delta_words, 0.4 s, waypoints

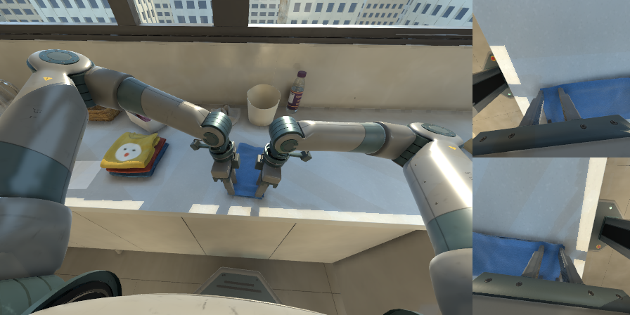R 84 503 305, -14 99 3, -16 0 -99, 37. L -14 503 315, 14 99 -2, 17 0 99, 38. Base. Head 6 48. Camera 522, 0 74 67, 100 0 0

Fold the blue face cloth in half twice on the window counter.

R right 2 down 2 away 7 tipaway 0 close 8 L down 3 away 7 tipaway 0 close 7 B500500500
